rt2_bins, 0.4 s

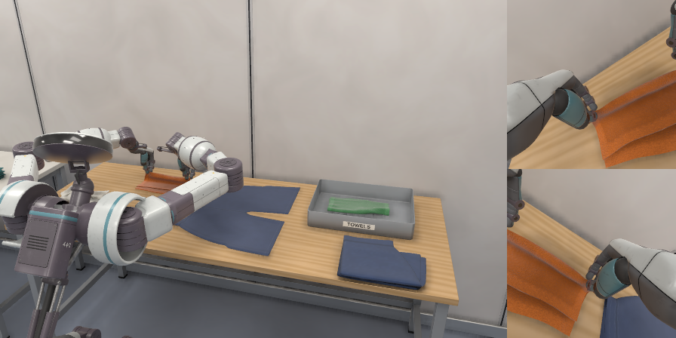R 927 -38 869, 0 0 -100, 100 -3 0, 0, tips 22 51 151, 30 71 154, 6 69 153. L 944 199 871, 0 -1 -100, -100 3 0, 0, tips 23 -51 152, 30 -71 154, 6 -68 153. Base. Camera -971 -966 1799, 88 26 -40, 28 -96 -2

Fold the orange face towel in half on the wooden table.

0 112 128 145 128 128 128 255 128 128 128 128 128 128 128 128 128 113 128 146 128 128 128 255 128 128 128 128 128 128 128 128 128 128 128 128
